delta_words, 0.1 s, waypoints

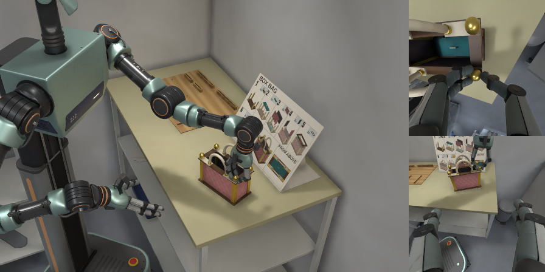R -170 1036 998, 72 50 49, 56 1 -83, 126, tips 0 -75 146, 12 74 147, -12 74 147. L 127 1113 1171, -11 99 11, 61 15 -78, 12, tips 0 15 145, 12 -14 146, -12 -14 146. Base. Camera 1251, 1 62 78, 100 -1 0

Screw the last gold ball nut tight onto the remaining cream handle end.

R left 1 up 1 away 1 tipaway 0i500500500m500500500 L left 2 tipnear 4 cw 39 tipleft 4 close 12t500490496i500507498m500507498 B499499500
